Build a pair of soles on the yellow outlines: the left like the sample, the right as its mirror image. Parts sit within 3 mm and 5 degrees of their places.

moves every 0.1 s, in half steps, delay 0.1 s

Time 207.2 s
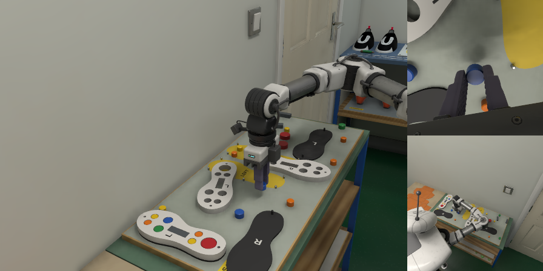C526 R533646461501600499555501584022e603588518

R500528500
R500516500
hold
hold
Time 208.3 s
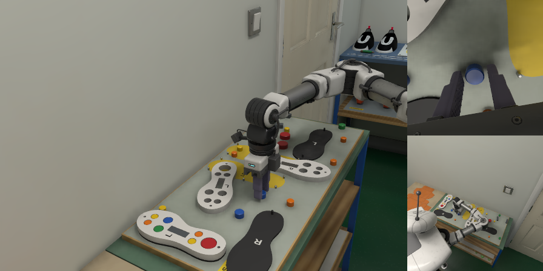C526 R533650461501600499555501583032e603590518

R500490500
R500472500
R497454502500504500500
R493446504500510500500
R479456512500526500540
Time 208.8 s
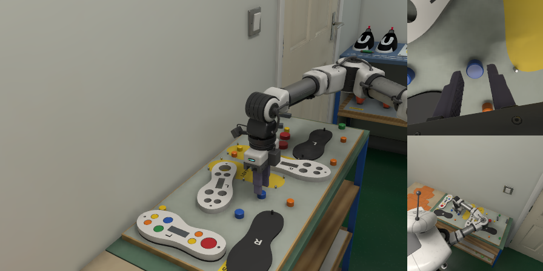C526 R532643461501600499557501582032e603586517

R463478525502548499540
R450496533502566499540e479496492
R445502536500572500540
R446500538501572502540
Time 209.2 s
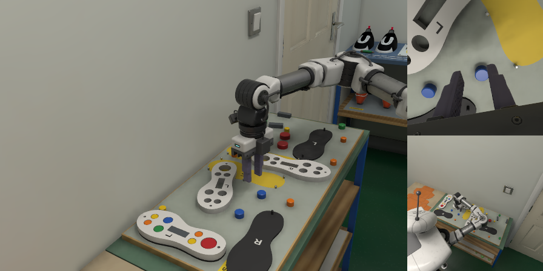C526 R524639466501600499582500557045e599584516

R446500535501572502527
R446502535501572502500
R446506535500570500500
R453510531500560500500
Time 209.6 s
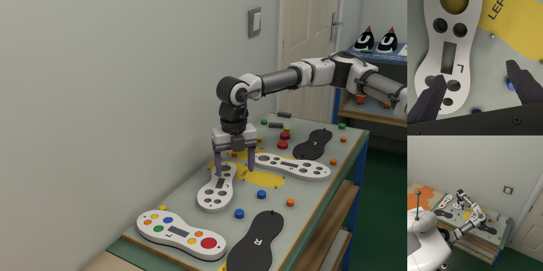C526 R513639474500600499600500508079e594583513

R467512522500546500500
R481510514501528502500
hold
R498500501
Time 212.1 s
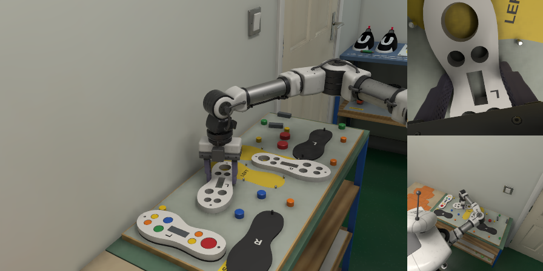C526 R507648478500600499598500479061e591586512

R498438497500498500500
R486448485500488500500
R470472467500474500500
R457494452500466500500
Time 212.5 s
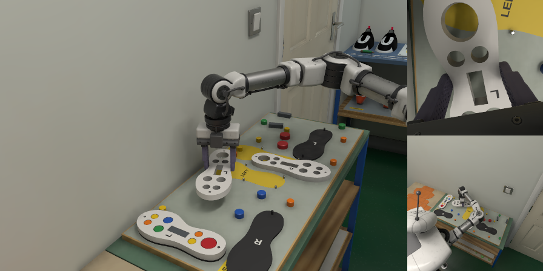C526 R504638475500600499599500488061e587582509

R452502447500462500500
R458514453500466500500
R470530467500474500500
R483542480500486500500
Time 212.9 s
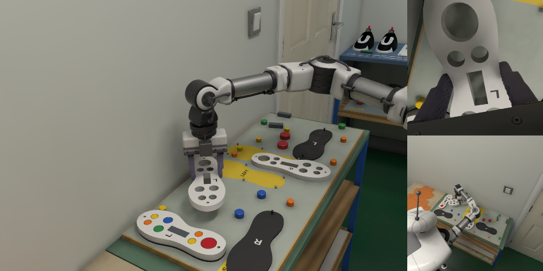C526 R495641465501600499599499512061e578584502

R493546492
R499542498
R502532499
R500518500
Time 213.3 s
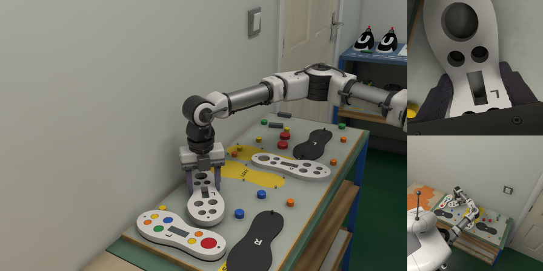C526 R495649464501600499599499514061e576588502

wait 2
R500500500
hold
R500500500500500500510
R500500500500500500509
hold
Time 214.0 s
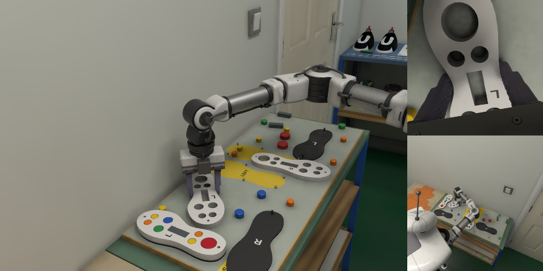C526 R494650464501600499599500514061e576588502

hold
hold
hold
R500490500
R500470500
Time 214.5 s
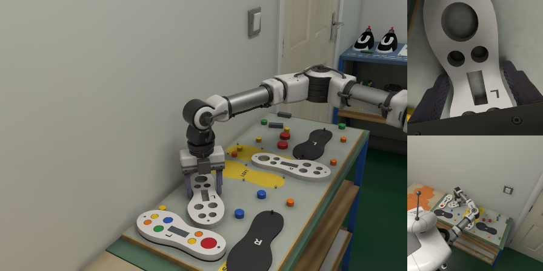C526 R495650464501600499599500514070e576588502

R508450505
R517442513500502500500
R538454528500508500517
R565476549500516500500e568494547
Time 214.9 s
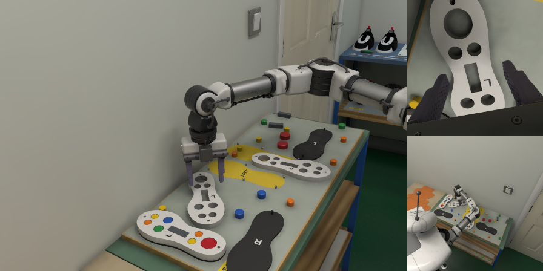C526 R498640467500600499599500512070e580583505

R585494563500520500500e588500557
R593500568500520500500
R592500566500520500500
R592500566499522498500
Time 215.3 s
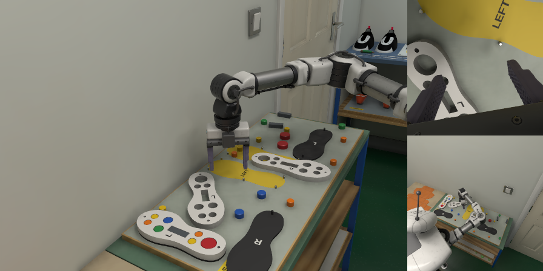C526 R516639481499600499600501497087e600582516

R592502566499522498500
R593502568499520498500
R593500568500520500500
R592500566500520500500
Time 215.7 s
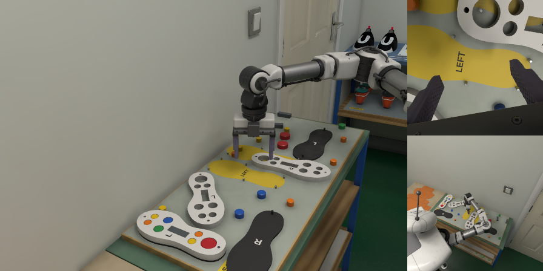C526 R536639494499600499598500482087e622582522

R592500566499522498500
R593500568499522498500
R593500568502520499500e605508495
R592500566502520499500
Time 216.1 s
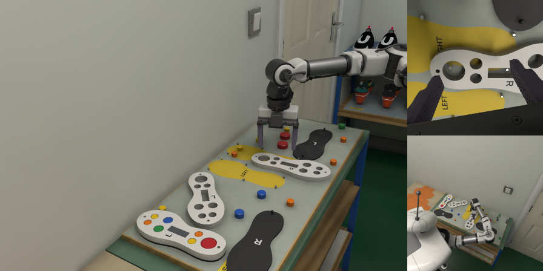C526 R555639508499600499594500467087e644583522

R590500567499520498500
R593500568499520498500
R593502568500520500500
R591506564502520499500
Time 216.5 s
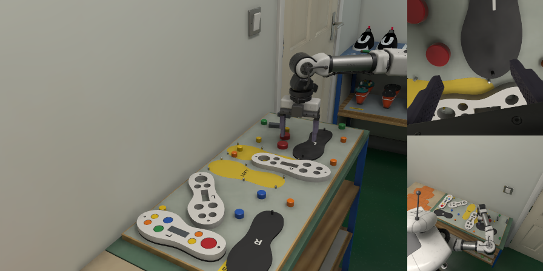C526 R574639522499600499589500454087e664584518

R576510557500518500500
R558512542499514498500
R534510526499508498500
R516506511
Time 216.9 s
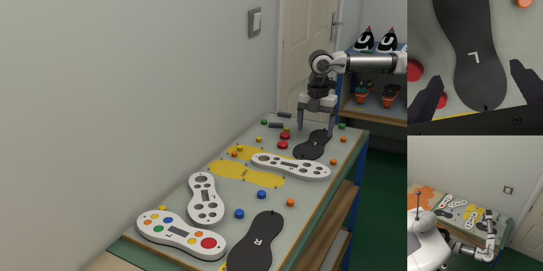C526 R586641531499600498584500445087e675585513

R504502502
hold
hold
R498516501
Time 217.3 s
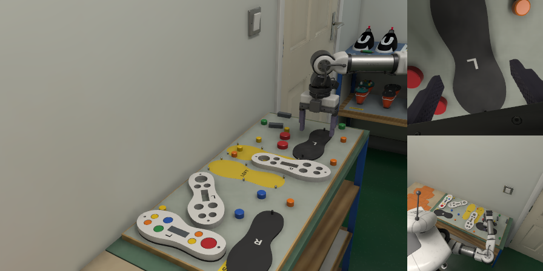C526 R587641532499600498584500445087e675585513

R497532499
R497542499501502502500
R499540498
R500534500
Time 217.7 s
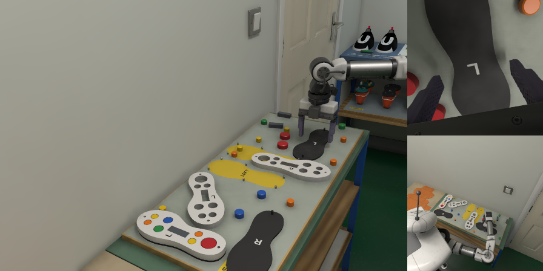C526 R586649532499600499583500444087e675589514

R500526500500500500460
R500516500500500500460
R500506500500500500460
R498500501500500500464
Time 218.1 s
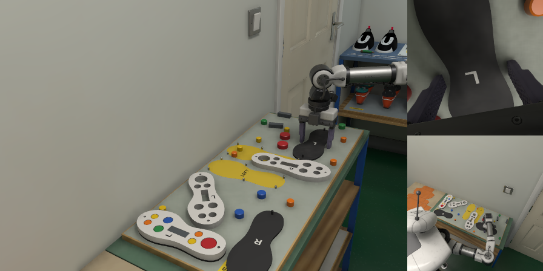C526 R586652532499600499583500444071e675590514

hold
hold
R500498500
R500480500
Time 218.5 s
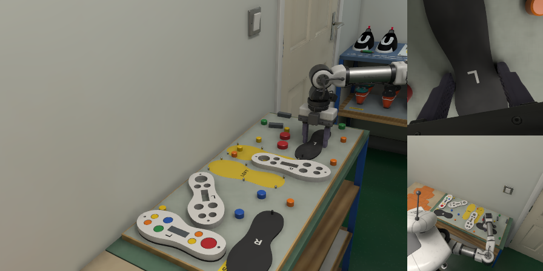C526 R586652532499600499583500444053e675590514

R500460500
R495442496500502500500
R485438490500510500500
R455458471500532500492
